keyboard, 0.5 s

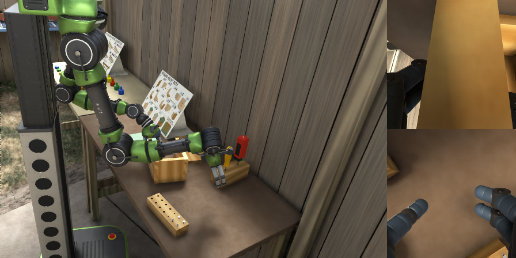R 186 782 1018, 33 94 -4, 21 -12 -97, 55, tips 0 -37 146, 12 35 146, -12 35 146. L -102 838 1229, 19 71 -68, 96 0 27, 15, tips 0 16 144, 12 -16 146, -12 -16 146. Base. Camera 1781, 5 48 88, 99 -11 0

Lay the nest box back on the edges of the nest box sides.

L> z20 thumb 0 11 1 index 0 -9 1 middle 0 -10 0
